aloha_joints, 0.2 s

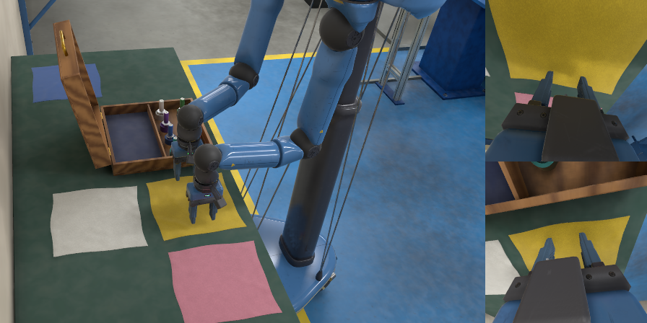R joints -40 14 84 0 -98 130, 421 70 37, 0 0 -100, -100 0 0, 50. L joints 7 -1 104 0 -102 -97, 425 260 39, 0 0 -100, -100 0 0, 50. Torso joints 780. Base. Camera 803 1273 1162, -33 -69 -64, -93 34 11
[0.126, -0.021, 1.807, -0.004, -1.786, -1.697, 0.53, -0.699, 0.250, 1.467, -0.004, -1.718, 2.270, 0.54, 0.780, 0.000, 0.000, 0.000]

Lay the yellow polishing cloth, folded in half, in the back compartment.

[0.130, -0.021, 1.781, -0.003, -1.760, -1.701, 0.53, -0.698, 0.254, 1.433, -0.004, -1.689, 2.269, 0.54, 0.780, 0.000, 0.000, 0.000]
